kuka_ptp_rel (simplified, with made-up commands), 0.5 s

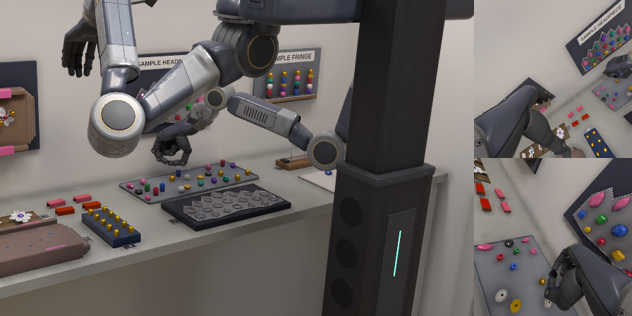R joints -48 29 12 77 -6 -64 -1, 490 139 867, 5 3 -100, 81 59 6, 6, tips 17 31 106, 18 61 108, 6 44 69, -10 41 61, -21 40 55. L joints 91 69 -43 116 79 -104 10, 355 402 1148, 0 0 -100, -100 0 0, 96, tips 15 12 123, 21 -106 124, 4 -106 125, -13 -107 122, -28 -104 102. Torso joints 625. Base. Camera -941 947 1434, 77 -55 -31, -57 -82 6

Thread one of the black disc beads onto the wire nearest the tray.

R: PTP_REL {A1 10.79, A2 -10.68, A3 4.66, A4 22.73, A5 10.57, A6 -13.31, A7 -13.88}
R: GRIP(0.0)
R: SET_thumb({thumb_x 0.1, thumb_y 2.3, thumb_z -0.4})
R: SET_index({index_x 1.0, index_y -3.0, index_z -0.3})
R: SET_middle({middle_x 0.1, middle_y 1.0, middle_z -2.8})
R: SET_ring({ring_x 0.2, ring_y 1.6, ring_z -2.5})
R: SET_little({little_x -0.4, little_y 0.0, little_z -0.9})
L: PTP_REL {A1 0.04, A2 -0.08, A3 -0.05, A4 -0.17, A5 -0.06, A6 0.06, A7 -0.22}
